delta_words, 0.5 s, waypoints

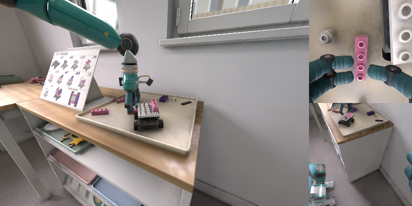R 402 -83 -71, -51 52 68, 78 -5 62, 126, tips 0 -75 146, 12 74 147, -12 74 147. L -88 187 385, 0 100 0, -6 0 -100, 17, tips 0 18 128, 12 -17 130, -12 -16 130. Base. Head 38 22. Camera 211, 0 37 93, 100 0 0

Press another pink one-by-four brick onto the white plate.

R tipaway 0 L down 2 open 2t500501501i500499501m500498501 B500500500 E497500
